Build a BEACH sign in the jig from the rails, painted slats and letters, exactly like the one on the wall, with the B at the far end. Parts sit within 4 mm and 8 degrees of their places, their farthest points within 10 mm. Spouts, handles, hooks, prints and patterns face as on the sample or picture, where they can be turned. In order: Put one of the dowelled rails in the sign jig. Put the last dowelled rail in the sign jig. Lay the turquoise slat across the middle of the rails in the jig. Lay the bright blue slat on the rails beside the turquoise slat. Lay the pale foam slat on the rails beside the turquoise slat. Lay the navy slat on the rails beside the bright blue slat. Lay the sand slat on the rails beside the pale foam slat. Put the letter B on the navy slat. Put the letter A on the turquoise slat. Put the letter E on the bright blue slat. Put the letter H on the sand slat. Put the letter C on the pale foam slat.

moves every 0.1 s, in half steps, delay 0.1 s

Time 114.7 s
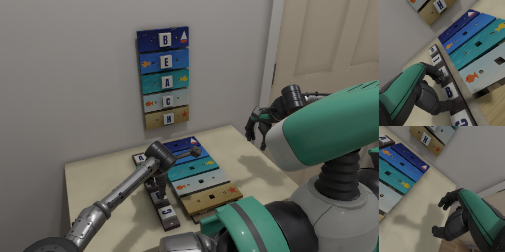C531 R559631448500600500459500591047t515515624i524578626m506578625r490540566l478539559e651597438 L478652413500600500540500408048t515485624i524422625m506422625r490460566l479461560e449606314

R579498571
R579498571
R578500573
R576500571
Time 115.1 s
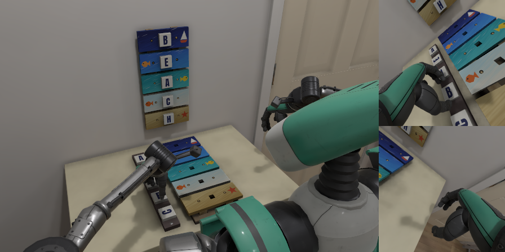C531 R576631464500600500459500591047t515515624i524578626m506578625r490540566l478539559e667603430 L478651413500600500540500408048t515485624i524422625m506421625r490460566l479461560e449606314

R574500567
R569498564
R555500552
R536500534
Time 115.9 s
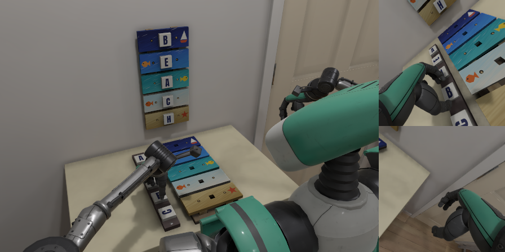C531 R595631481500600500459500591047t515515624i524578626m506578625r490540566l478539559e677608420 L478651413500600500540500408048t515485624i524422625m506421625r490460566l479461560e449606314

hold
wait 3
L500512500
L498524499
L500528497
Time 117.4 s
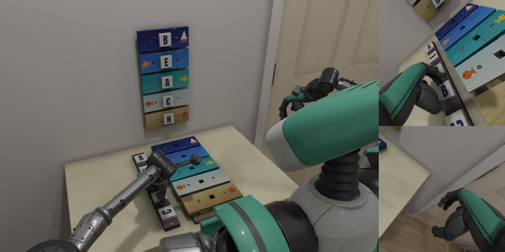C531 R595631481500600501459500591047t515515624i524578626m506578625r490540566l478539559e677608420 L478658413500600500540501408039t515482624i524427625m506428625r490460566l479461559e449607313

L500486500t503469491r500500497l501499497
L500472500t502469490i498516496m499515495r500500497
L500458503r500500497l500500498e503482503
L502452507r500500497l500500498
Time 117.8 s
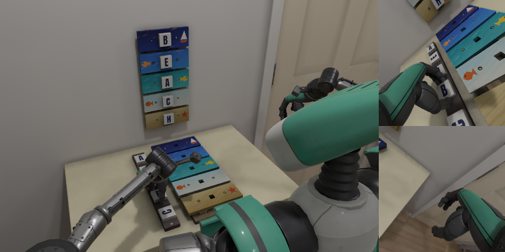C531 R595631481500600501459500591047t515515624i524578626m506578625r490540566l478539559e677608420 L478655413499600500539501408036t515479624i524428625m506428625r490460562l479460556e449607313

L504464527
L508484550r500499497l500499498
L511494578
L515498597e509446600
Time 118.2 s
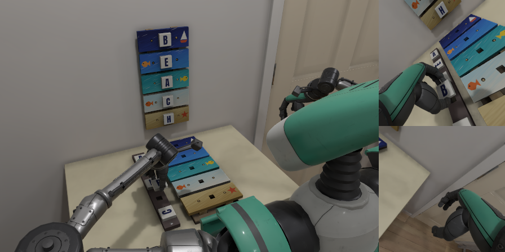C531 R595631481500600501459500591047t515515624i524578626m506578625r490540566l478539559e677607420 L479648419499600500540500408036t515478624i523428625m506428625r490460559l479460553e448601320

L518500605r499499499l500499498
L517498606
L517498606
L517500606r500499499
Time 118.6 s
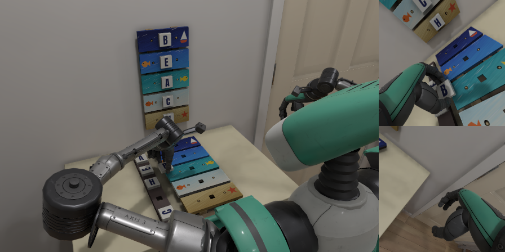C531 R595631481500600501459500591047t515515624i524578626m506578625r490540566l478539559e677608420 L482648440500600500539500408036t515478624i523428625m506428625r490459557l478459551e451591342

L517500606e542486595
L517500606
L515500599
L514502588
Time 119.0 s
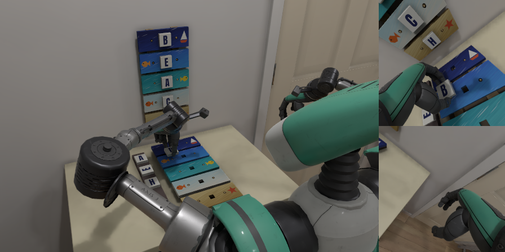C531 R595631481500600501459500591047t515515624i524578626m506578625r490540566l478539559e677608420 L486648462500600499539499408036t515478624i523428625m506428625r490458556l478458551e460589362

L510502564
R498498499 L506500541
L501500518
hold
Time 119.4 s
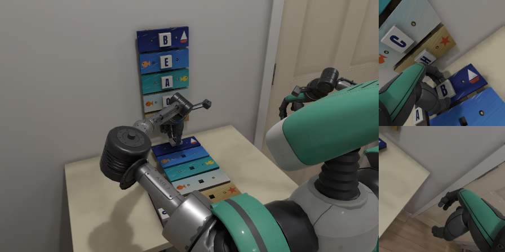C531 R595631481500600501459500591047t515515624i524578626m506578625r490540566l478539559e677608420 L489648477500600499539499408036t515478624i523428625m506428625r490458556l478458551e468591374

hold
hold
L500502500
L503506500
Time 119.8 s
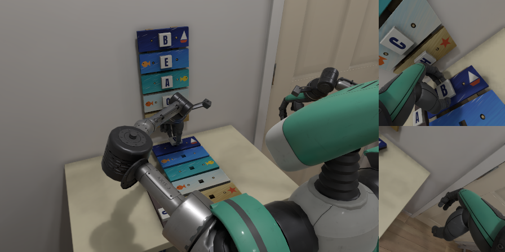C531 R595631481500600501459500591047t515515624i524578626m506578625r490540566l478539559e677608420 L489648478500600500539500408036t515478624i523428625m506428625r490458556l478458551e468591375

L503510500
L501510498
L500512497e502498501
L498516499
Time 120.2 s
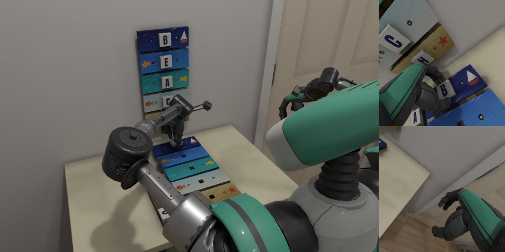C531 R595631481500600501459500591047t515515624i524578626m506578625r490540566l478539559e677608420 L489651478500600500539500408036t515478624i523428625m506428625r490458556l478458551e468592375

L500520500
L500524500
hold
L500514497
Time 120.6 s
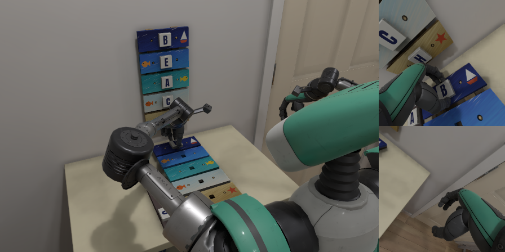C531 R595631481500600501459500591047t515515624i524578626m506578625r490540566l478539559e677608420 L489653478500600501539501408036t515478624i523428625m506428625r490458556l478458551e468592375

hold
L498514499
L498512499t502477494i499512498m500512497r500499500
L498506499t500492498i500504499m500504499
L498500499t500501500i500499500m500499500r500501500
Lt500501500i500499500m500499500r500501500
Lt500501500i500498500m500499500
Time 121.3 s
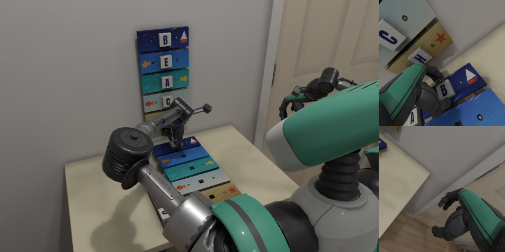C531 R595631481500600501459500591047t515515624i524578626m506578625r490540566l478539559e677608420 L489653478500600501539500408039t515480624i523426625m506426625r490457556l478458551e468592375

Lt500502500i500498500m500498500
Lt500506500i500495500m500495500r500500501l500501501
L500498500i500494500m500494500r500502503
L500496500t500503500i500494500r500501506l501502505
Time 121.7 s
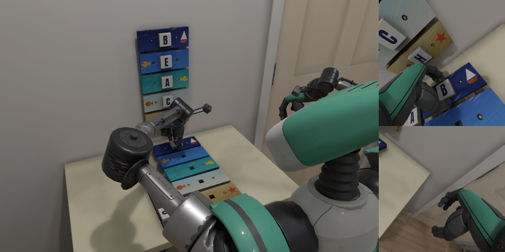C531 R595631481500600501459500591047t515515624i524578626m506578625r490540566l478539559e677608420 L489653477500600500539500408045t515483624i523423625m506423625r490458556l478459551e468592375

L500486500m500497500r500501504l501501504
L498476499i500501500m500501500r500500503
L489472494i500503500r500500502l500500503
L476476486r500500502
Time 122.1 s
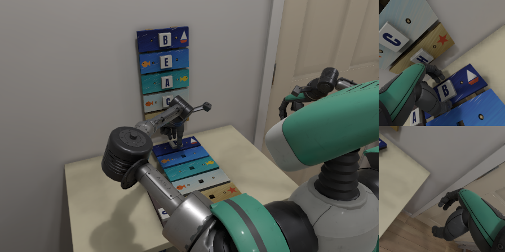C531 R595631481500600501459500591047t515515624i524578626m506578625r490540566l478539559e677608420 L489650478500600500539500408053t515486624i523418625m506419625r490460562l479460555e468592375

L453486475r500500502l500500503e477494468
L431494465r500500502e467498455
L417500456r500500502e460506445
L410500453e461508443
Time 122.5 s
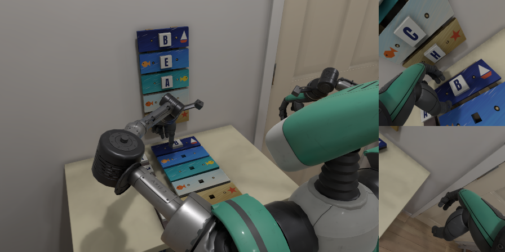C531 R595631481500600500459500591047t515515624i524578626m506578625r490540566l478539559e677608420 L480647473500600500539500408051t515486624i523421625m506420625r490460564l478461559e463591368

L414510454497500500500
L423516459l500500501
L444522470
L465518482
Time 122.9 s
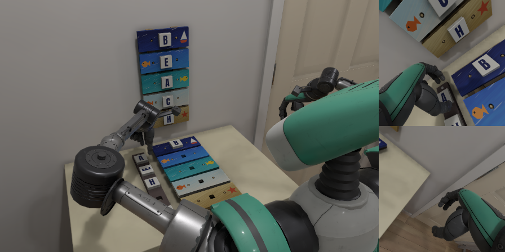C531 R595631481500600501459500591047t515515624i524578626m506578625r490540566l478539559e677607420 L462649463500600499539500408051t515486624i523421625m506420625r490460566l478460559e456593357

L485510493
hold
hold
L501500498
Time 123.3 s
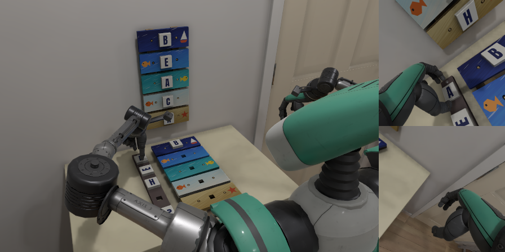C531 R595631481500600501459500591047t515515624i524578626m506578625r490540566l478539559e677607420 L457651461500600499539500408051t515486624i523421625m506420625r490460566l478460560e454595354

hold
L500512500
L500522500
L500528500
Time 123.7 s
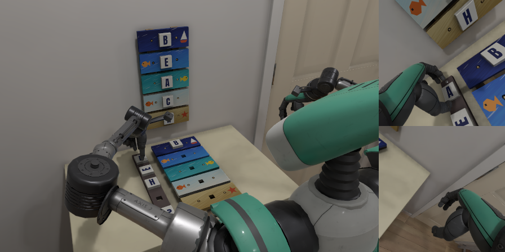C531 R595631481500600501459500591047t515515624i524578626m506578625r490540566l478539559e677607420 L457652461500600499539500408051t515486624i523421625m506420625r490460566l478460560e454595354

L500524500t500497500i500502500m500502500
L500516500t500495500i500505500m500505500
L501508498
L501504498t500496500i500504500m500505500
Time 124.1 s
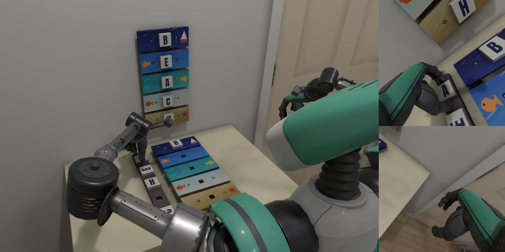C531 R595631481500600501459500591047t515515624i524578626m506578625r490540566l478539559e677607420 L457657461500600499539499408046t515484624i523423625m506423625r490460566l478460560e454597355

Lt500497500i500504500m500504500
Lt500501500i500504500m500505500
Lt500496500i500501500m500502500
L500498500t501483497i500506499m500506498r500500498l501500498
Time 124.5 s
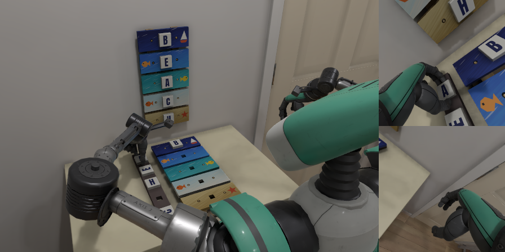C531 R595631481500600501459500591047t515515624i524578626m506578625r490540566l478539559e677607420 L457658461500600499539500408040t515482624i523427625m506427625r490460566l478460560e454598355

L500490500t503471492i499511497m500511496r500500497e500490500
L500476500t503469491i499514497m500513495r500500497l501500497e504484495
L503456500t503469491i498516496m500516495r500500497
L507446498r500500497l501500498
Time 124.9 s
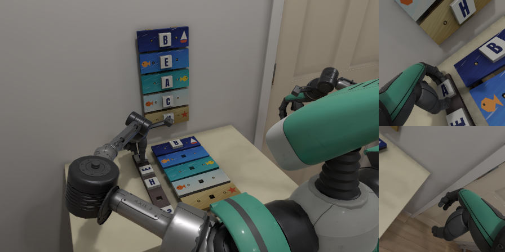C531 R595631481500600501459500591047t515515624i524578626m506578625r490540566l478539559e677607420 L457655461500600500539500408036t515479624i524427625m506427625r490460563l479460558e454596355

L521444494501498498500r500500497l500500498
L539462483r500500497l500500498
L564480475500500500500
L583494470t503469490r500499497l500499498
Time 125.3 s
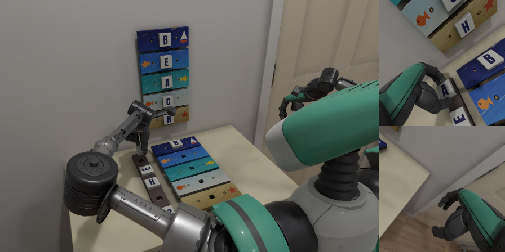C531 R595631481500600501459500591047t515515624i524578626m506578625r490540566l478539559e677608420 L461646459500600500540500409036t515479624i523428625m507428625r490460560l479460555e454593353

L594500466e505480497
L596500464
L597500462r499499499l500499498
L596502464498498499500
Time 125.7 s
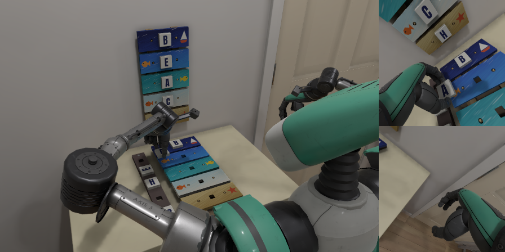C531 R595631481500600501459500591047t515515624i524578626m506578625r490540566l478539559e677608420 L480645452500600500540500408036t515479624i523428625m507428625r490459557l479459553e455589351

L589508466
L578516470m499516494r500498499e514488521
L558516480e513488518
L536510488
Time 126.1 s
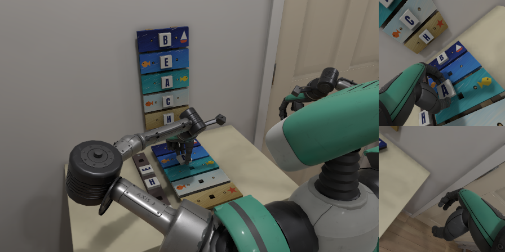C531 R595631481500600501459500591047t515515624i524578626m506578625r490540566l478539559e677608420 L499647445500600500541500409036t515479624i523428625m507428625r490458556l478458551e457587355

L515506494500500500500
hold
hold
hold
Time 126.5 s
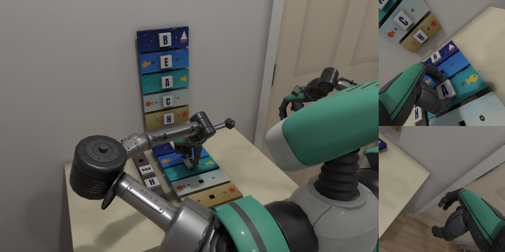C531 R595631481500600501459500591047t515515624i524578626m506578625r490540566l478539559e677608420 L503648444500600500541500409036t515479624i523428625m507428625r490457556l478458551e458586356

L501502498500502500500
L500506497
L498510499500502500500
L500512500
L500512500
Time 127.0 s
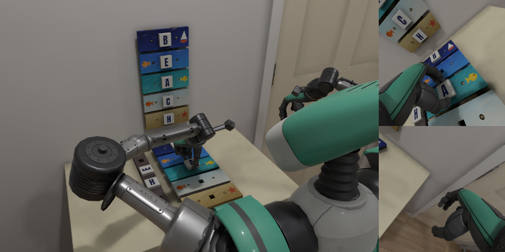C531 R595631481500600501459500591047t515515624i524578626m506578625r490540566l478539559e677608420 L503650443500600500540500408036t515479624i523428625m507428625r490457556l478458551e458586356

L501514498
L501520498
L498522499
L498516499
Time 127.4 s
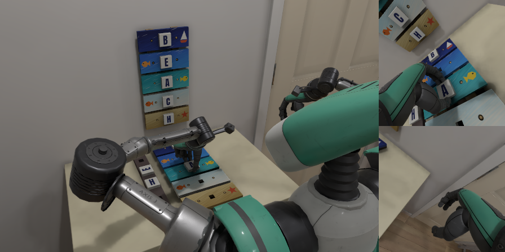C531 R595631481500600501459500591047t515515624i524578626m506578625r490540566l478539559e677608420 L504653443500600500540500408036t515479624i523428625m506428625r490457556l478458551e458588357

hold
hold
L498506499t502477494i499512498m499512497
L498500499t500492498i500504499m500504499
L500500500t500501500i500499500m500499500
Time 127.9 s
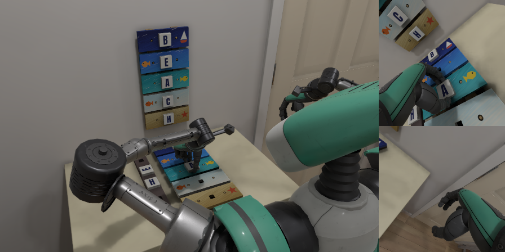C531 R595631481500600501459500591047t515515624i524578626m506578625r490540566l478539559e677608420 L504653443500600500540500408036t515479624i523428625m506428625r490457556l478458551e458588357

Lt500501500i500499500
Lt500501500i500498500m500498500
Lt500501500i500498500m500498500
Lt500506500i500494500m500495500r500501501l500501501
Lt500505500i500493500m500495500r500501502l501502503
